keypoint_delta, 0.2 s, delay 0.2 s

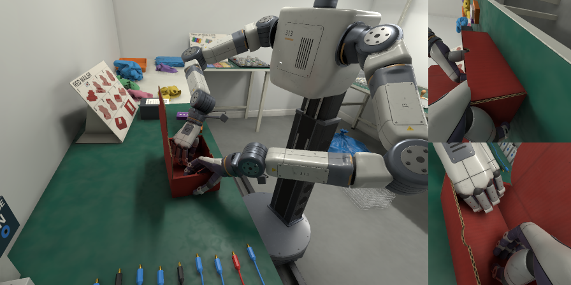R -65 479 647, 0 100 -1, -52 -1 -85, 13, tips 13 33 123, 21 60 124, 4 62 125, -13 65 122, -28 67 109. L -31 476 506, -65 71 -27, 35 -4 -94, 23, tips 15 -30 122, 20 -67 124, 4 -69 124, -12 -67 121, -27 -69 109. Base. Camera 496, 3 52 85, 100 -6 0

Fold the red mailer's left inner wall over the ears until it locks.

R497516500504499507499500499t503498501i500504501m500502501l500500500 L481428471549546525546539557t499513503i501494501m500497501r500494500l500494500 B500500500
